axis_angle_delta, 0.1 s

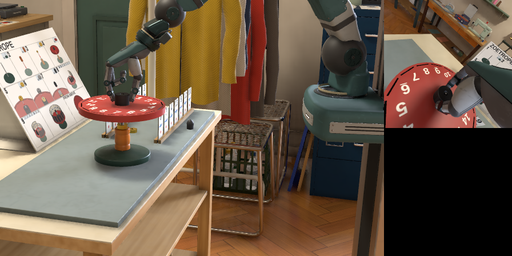R 620 182 169, 0 15 -99, 100 9 1, 17, tips 15 23 124, 16 66 125, 6 45 63. Camera 363 1689 541, 5 -96 -28, -100 -6 2

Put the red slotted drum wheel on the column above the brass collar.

position: 0.0 0.0 -2.5; rotation: -0.55 -0.47 -0.69 0.2; gripper: 0.2; thumb: 0.2 2.0 -0.5; index: 0.3 -2.0 -0.6; middle: 0.0 0.0 0.0
